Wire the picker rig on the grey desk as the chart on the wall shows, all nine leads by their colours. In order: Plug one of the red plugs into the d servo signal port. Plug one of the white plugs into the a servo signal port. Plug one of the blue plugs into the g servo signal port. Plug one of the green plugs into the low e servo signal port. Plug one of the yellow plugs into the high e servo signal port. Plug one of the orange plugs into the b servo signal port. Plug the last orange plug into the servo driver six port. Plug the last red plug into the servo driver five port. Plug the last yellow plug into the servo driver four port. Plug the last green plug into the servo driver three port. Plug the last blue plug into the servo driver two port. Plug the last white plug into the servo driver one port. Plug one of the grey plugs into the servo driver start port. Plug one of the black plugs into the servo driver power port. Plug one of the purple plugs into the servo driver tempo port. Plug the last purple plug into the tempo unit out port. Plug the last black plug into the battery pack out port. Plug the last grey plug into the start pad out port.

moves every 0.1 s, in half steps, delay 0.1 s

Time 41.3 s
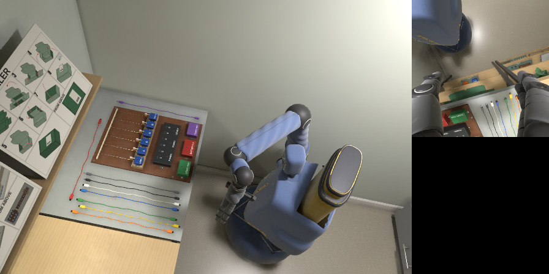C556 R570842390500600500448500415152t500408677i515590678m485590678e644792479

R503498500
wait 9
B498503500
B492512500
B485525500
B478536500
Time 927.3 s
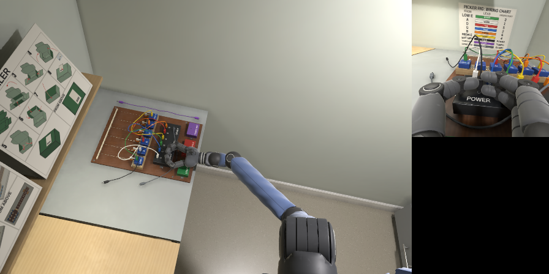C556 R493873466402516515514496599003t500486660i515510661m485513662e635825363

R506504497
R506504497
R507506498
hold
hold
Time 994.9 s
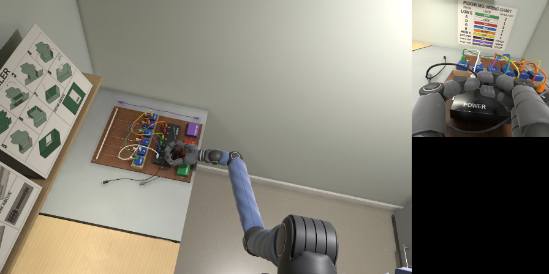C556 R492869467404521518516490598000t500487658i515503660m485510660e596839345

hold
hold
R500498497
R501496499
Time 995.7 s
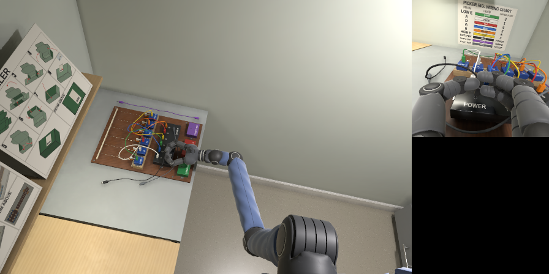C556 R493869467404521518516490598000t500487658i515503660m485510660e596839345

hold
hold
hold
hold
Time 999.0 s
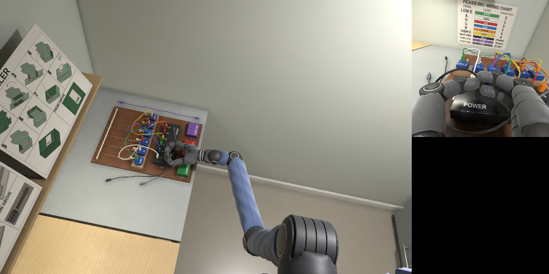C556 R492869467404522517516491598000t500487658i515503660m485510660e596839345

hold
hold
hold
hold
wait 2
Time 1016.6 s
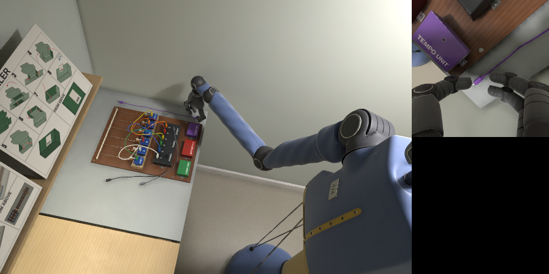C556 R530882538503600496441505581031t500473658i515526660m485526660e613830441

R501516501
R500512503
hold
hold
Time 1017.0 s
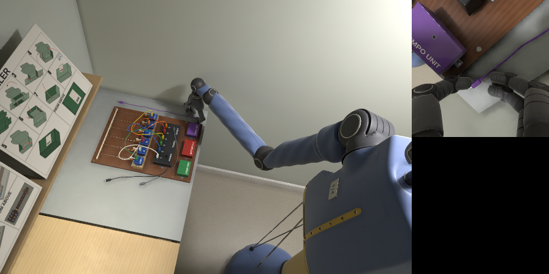C556 R530886539503600496442505581031t500473658i515526660m485526660e613830442

R501496499
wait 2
R503500500
R504504498
R504504498
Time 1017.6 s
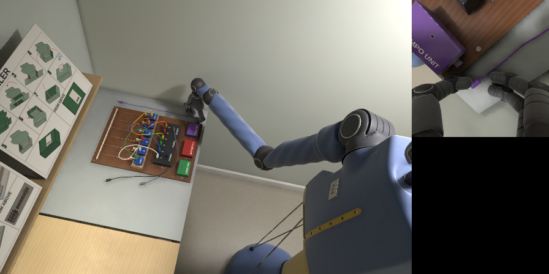C556 R530886539503600496442505581031t500473658i515526660m485526660e614830442

R501504499
R501502499
R501502499
R501504499
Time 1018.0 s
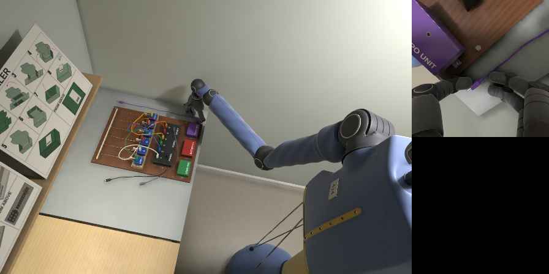C556 R531888539503600496442505581031t500473658i515526660m485526660e614830442

R501496499m500501500
hold
hold
hold
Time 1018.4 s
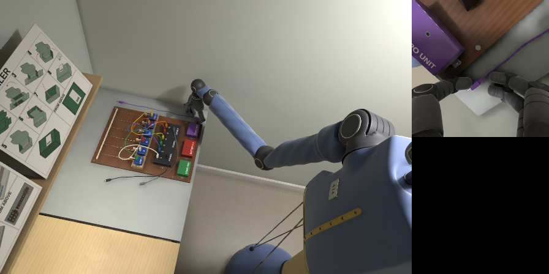C556 R531888540503600496442505581031t500473658i515526660m485526660e614830442

R503496497
hold
Rt500501500i500499500m500499500
Rt500505500i500495500m500495500
R501498499500500497500
Ri500495500m500496500
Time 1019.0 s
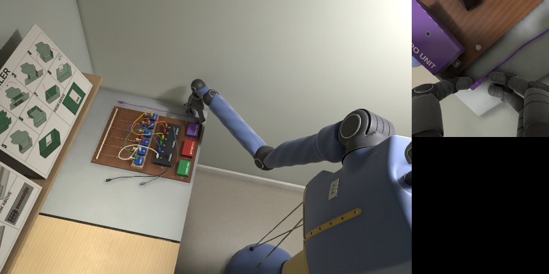C556 R531888539503600496442505581026t500475658i515523660m485524660e614830443

Rt500503500i500496500m500496500
hold
Rt500503500
Rt500500499
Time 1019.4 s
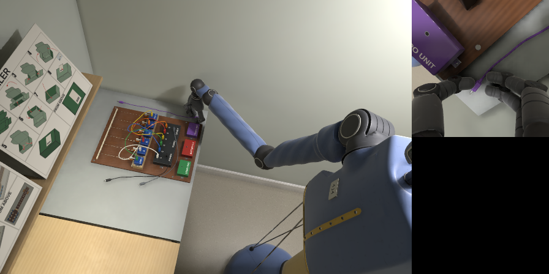C556 R531888540504600496442506581018t500479658i515519659m485519660e614830443

Rt500502498i500497499m500498499
Rt500503498i500496499m500496499
hold
Rt500503499i500497499
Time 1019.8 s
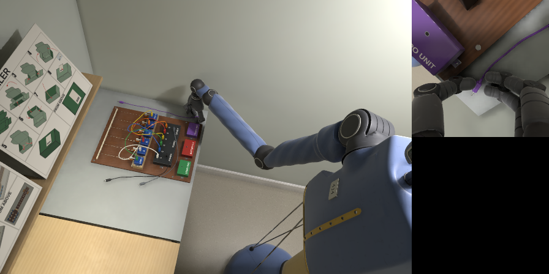C556 R531888539504600496442506581012t500481657i515516659m485516659e614830443

Rt500499502i500502501m500502501
hold
Rt500498502
R501496499501502501500i500502501
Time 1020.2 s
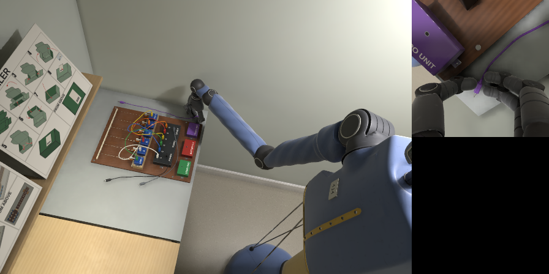C556 R531888539504600496442506581013t500481658i515517659m485517659e614830443

R503498497503504503500
R506500497503504503500
R506500497503502503500
Ri500501501m500501501
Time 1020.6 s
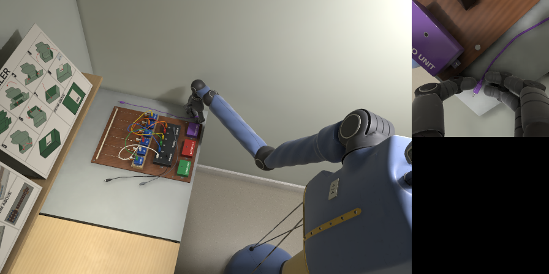C556 R531888539502600497443503582014t500481658i515518659m485518659e615831442

hold
Rt500505500i500496501m500496501
hold
Rt500505500i500495500m500495500
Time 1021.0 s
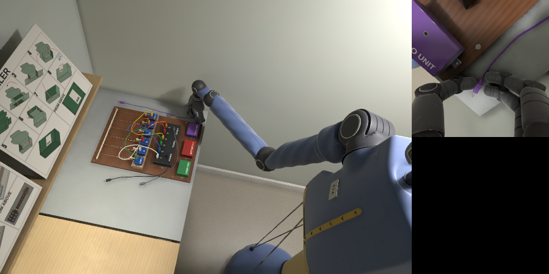C556 R531888540502600498443502582011t500483659i515516660m485516660e616831441

Rt500504500i500495500m500495500
Rt500498500i500495500m500499500
Ri500495500m500501500
Ri500495500
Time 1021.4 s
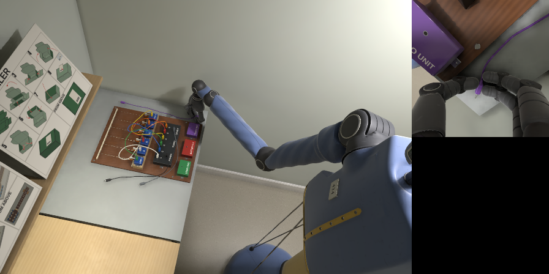C556 R531888540502600498443502582006t500484659i515512660m485513660e616831441

Ri500495500
Ri500495500
Ri500495501
Ri500498500
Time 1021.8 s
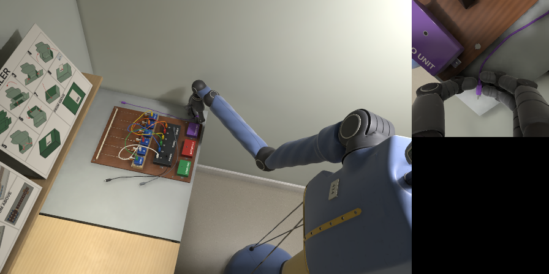C556 R531888540502600498443502582005t500483659i515507660m485514660e616831441

Rt500503499m500499500
Rt500506498i500499499m500497499
Rt500507497i500498498m500496498
Ri500497498
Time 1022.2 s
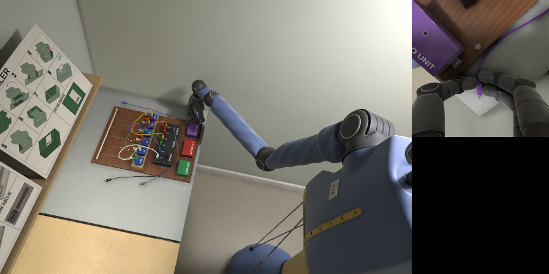C556 R531888540502600498443503582003t500484659i515506660m485514660e616831441

hold
R501500496m500495499
hold
hold
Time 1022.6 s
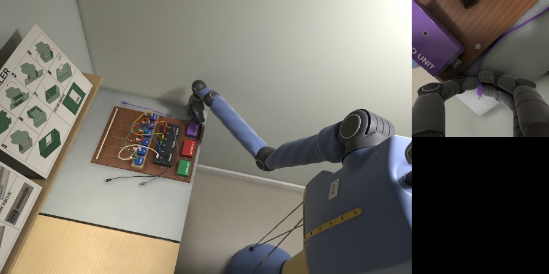C556 R531888540502600498443502582002t500485658i515506659m485514659e616831441

hold
hold
R501496496
R501490496
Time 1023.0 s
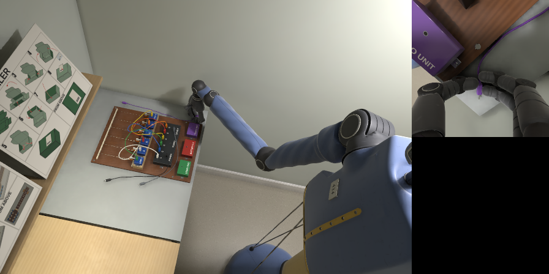C556 R531888539502600498443503582002t500485658i515506660m485514660e616831441

R501484499
R501478499t500504498m500496498
R501474499t500503499i500498499m500497498
R501476499i500499500m500497499
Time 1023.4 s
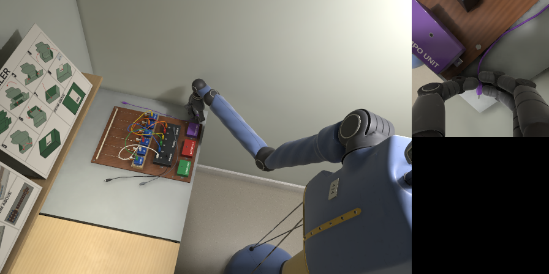C556 R531885539502600498443503582002t500485658i515506660m485514660e615831441

R501484499t500502499
hold
Rt500503499i500498499
hold
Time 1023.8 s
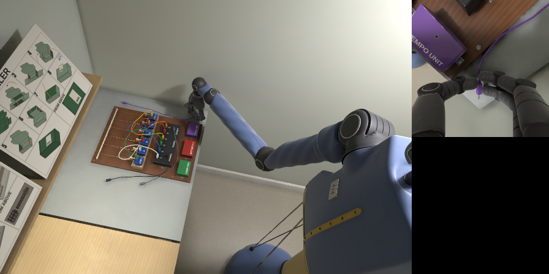C556 R531883539502600498443503582003t500485659i515506660m485514661e615831441

R503500497
R503512497
R503520497
R501518499
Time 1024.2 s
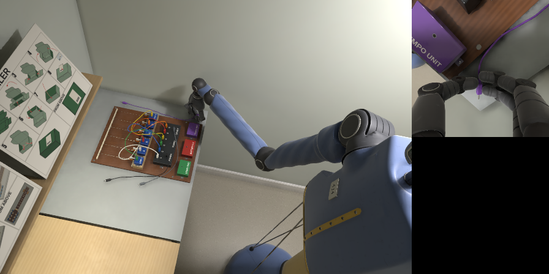C556 R531886539502600498443503582003t500485659i515506660m485514661e615831441

R500512500
R501506499
Ri500499499
Rt500500499i500503500m500500499
